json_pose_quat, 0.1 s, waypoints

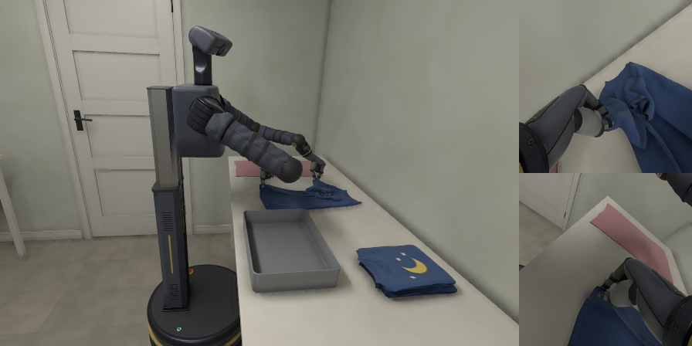R 324 109 53, -5 0 -100, 3 100 0, 0, tips 14 39 125, 16 52 126, 6 45 63, -10 43 56, -22 42 51. L 611 119 82, 3 -10 -99, -100 5 -3, 0, tips 16 -36 125, 17 -50 125, 7 -45 63, -10 -43 56, -22 -42 51. Base. Camera 135 -1159 592, 12 93 -35, 99 -12 4
{"right": {"position": [0.324, 0.109, 0.053], "rotation": [0.025, -0.014, -1.000, 0.000], "gripper": 0.000, "thumb": [0.014, 0.039, 0.125], "index": [0.016, 0.052, 0.126], "middle": [0.006, 0.045, 0.063], "ring": [-0.010, 0.043, 0.056], "little": [-0.022, 0.042, 0.051]}, "left": {"position": [0.611, 0.119, 0.082], "rotation": [0.025, 0.689, -0.723, 0.047], "gripper": 0.000, "thumb": [0.016, -0.036, 0.125], "index": [0.017, -0.050, 0.125], "middle": [0.007, -0.045, 0.063], "ring": [-0.010, -0.043, 0.056], "little": [-0.022, -0.042, 0.051]}, "base": [0.000, 0.000, 0.000]}

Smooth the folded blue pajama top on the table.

{"right": {"position": [0.324, 0.100, 0.059], "rotation": [0.026, -0.015, -1.000, 0.000], "thumb": [0.019, 0.074, 0.108], "index": [0.023, 0.020, 0.108], "little": [-0.021, 0.041, 0.052]}, "left": {"position": [0.617, 0.101, 0.090], "rotation": [-0.007, 0.702, -0.712, 0.014], "thumb": [0.019, -0.069, 0.109], "index": [0.023, -0.019, 0.108], "little": [-0.021, -0.042, 0.051]}, "base": [0.000, 0.000, 0.001]}
